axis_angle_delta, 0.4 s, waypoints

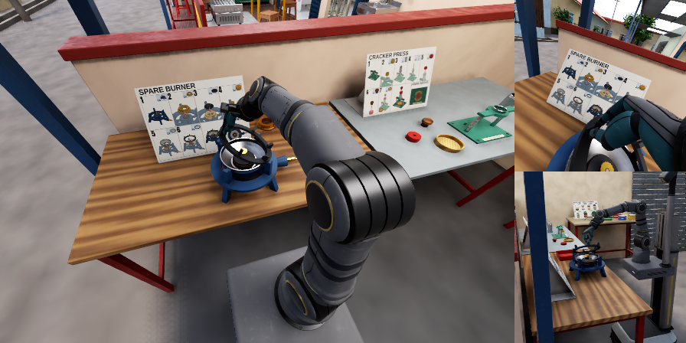R 515 104 1063, 0 46 -89, 100 -1 -1, 0, tips 14 35 102, 13 50 105, 6 38 53. Base. Camera 13 139 1456, 62 -17 -77, -27 -96 0

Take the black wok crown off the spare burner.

position: 0.1 -5.3 4.9; rotation: 1.00 -0.04 -0.01 21.1; thumb: 0.7 3.9 -3.1; index: 1.3 -4.7 -4.3; middle: 0.0 0.0 0.0
base: 0.0 0.0 0.0
